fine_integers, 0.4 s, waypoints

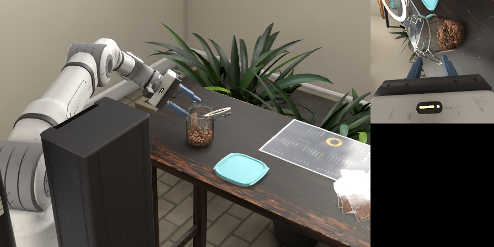R 233 -744 86, -73 -40 -56, 38 44 -82, 47. Camera -661 478 965, 51 -68 -53, -80 -60 0
23325,-74409,8562,-9944,-21497,10230,4655

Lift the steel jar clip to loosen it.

24622,-73874,11527,-9289,-22484,11247,4655
